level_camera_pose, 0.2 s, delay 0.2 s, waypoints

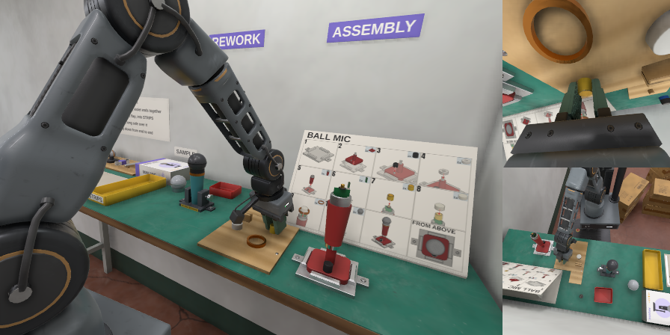R 84 290 551, 26 93 25, -71 1 70, 21. Base. Camera 319, 2 25 97, 100 -7 0
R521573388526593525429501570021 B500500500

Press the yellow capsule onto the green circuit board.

R521558388526593525429501570000
